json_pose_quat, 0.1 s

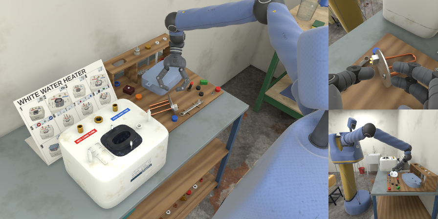R 774 -331 112, -46 49 -74, 76 65 -4, 31, tips 0 -28 159, 15 26 160, -15 26 160. Base. Camera -12 527 1113, 50 -52 -70, -67 -74 7
{"arm": {"position": [0.774, -0.331, 0.112], "rotation": [0.333, -0.398, -0.845, -0.131], "gripper": 0.031, "thumb": [0.000, -0.028, 0.159], "index": [0.015, 0.026, 0.160], "middle": [-0.015, 0.026, 0.160]}, "base": [0.000, 0.000, 0.000]}

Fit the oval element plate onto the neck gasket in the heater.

{"arm": {"position": [0.762, -0.335, 0.112], "rotation": [0.336, -0.440, -0.810, -0.194]}}
